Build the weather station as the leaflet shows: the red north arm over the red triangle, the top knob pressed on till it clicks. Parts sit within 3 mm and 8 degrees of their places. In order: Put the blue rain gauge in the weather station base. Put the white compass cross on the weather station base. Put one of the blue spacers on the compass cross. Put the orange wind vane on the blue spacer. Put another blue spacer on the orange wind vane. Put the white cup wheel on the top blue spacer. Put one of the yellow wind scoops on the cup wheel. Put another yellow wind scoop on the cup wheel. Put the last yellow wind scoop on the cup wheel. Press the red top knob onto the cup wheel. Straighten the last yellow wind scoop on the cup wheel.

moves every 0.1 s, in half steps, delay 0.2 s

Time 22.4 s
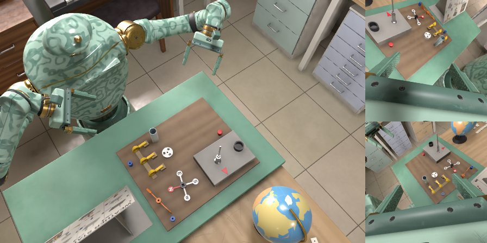C563 R419702362576563512512505401110e338717319 L504730426467567433406481528110e502748506

hold
R498500500 L487508489500502498500
L466524469498506499500
L444538448497512497500
R500498500 L433548436494518493485
L425552432492524492500e503548448
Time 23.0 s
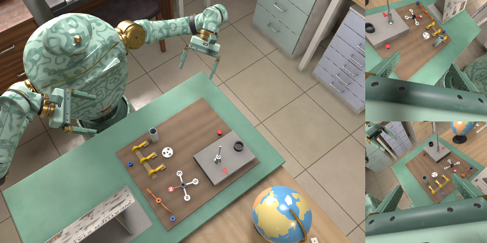C563 R419702362576563512512505401110e338717319 L499733422465566434407482531110e502750504

L423554431490526492471e501552440
L423552431490526492500e499548436
L425552430490526492480e496544435
L425554430490526494500
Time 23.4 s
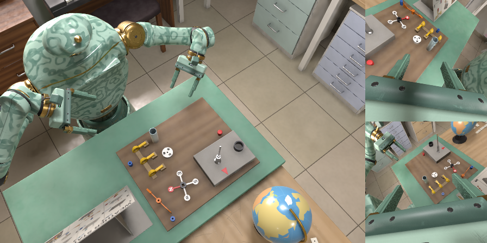C563 R419702362576563512512505401110e339716319 L484745407458565437412490547070e503759494

L425558430490526494500
L435560440490522494500
L450562455493516496500
L468556471495510497500
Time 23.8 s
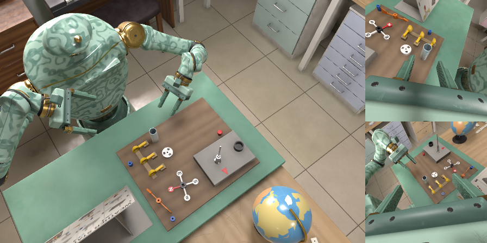C563 R419702362576563512512505401110e339716319 L469757393450564442422497563050e502768481

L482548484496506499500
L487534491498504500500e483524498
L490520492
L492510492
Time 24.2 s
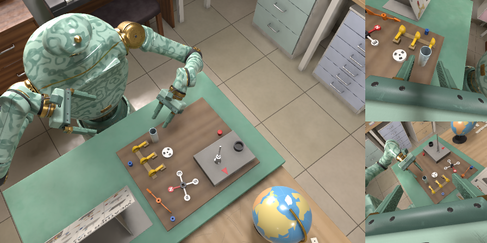C563 R419702362576563512512505401110e339716319 L462768387447563443427500568050e498774477

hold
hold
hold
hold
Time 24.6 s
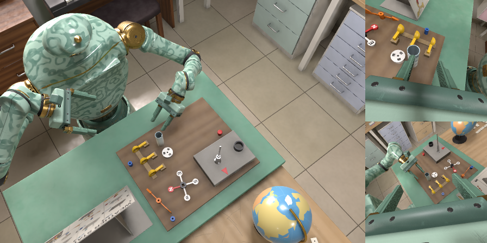C563 R419702362576563512512505401110e338716319 L461770386447563443427500569050e496777476

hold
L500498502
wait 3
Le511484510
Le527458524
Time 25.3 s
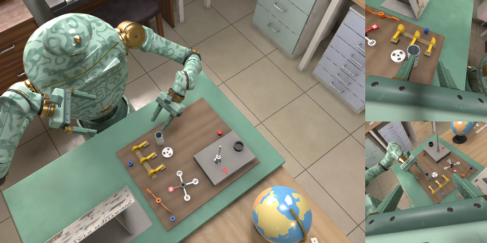C563 R419702362576563512512505401110e338716319 L461770386447563443427500569050e496777476

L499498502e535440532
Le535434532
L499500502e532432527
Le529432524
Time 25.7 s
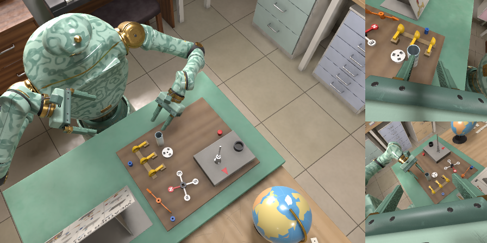C563 R419702362576563512512505401110e338716319 L461770386447563443427500569050e501769480

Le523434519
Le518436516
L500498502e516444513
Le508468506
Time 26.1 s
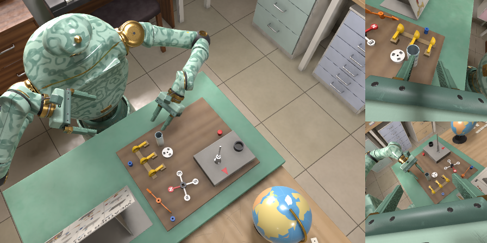C563 R419702362576563512512505401110e339716319 L461770386447563443427501569050e507756484

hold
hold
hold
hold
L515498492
